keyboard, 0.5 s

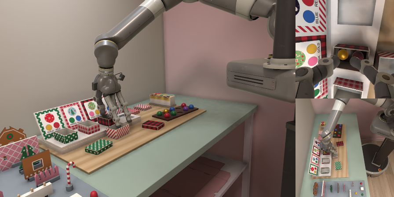R -194 287 967, -13 97 21, 74 24 -63, 20, tips 0 -22 176, 30 109 169, 0 21 178, -30 110 168. Base. Camera 371, -1 24 97, 100 5 0

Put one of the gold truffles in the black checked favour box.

> a5 r33 s6 x1 index 0 9 -7 ring 0 9 -7
